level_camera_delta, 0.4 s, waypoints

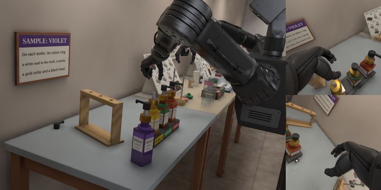R 217 158 1380, 0 100 0, -98 0 19, 46, tips 12 10 104, 20 69 105, 5 69 105, -9 33 55, -18 33 50. L 63 194 1097, 26 90 36, 81 0 -59, 34, tips 12 -16 104, 20 -62 105, 5 -63 105, -8 -34 55, -18 -33 50. Base. Camera 1249, 2 24 97, 100 -9 0

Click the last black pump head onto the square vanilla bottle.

R492501496500500499501t500500500i500499500m500499500r500500500l500500499 L492503496500500499499t500500500i500500500m500500500r500500500l500500500 B548560500
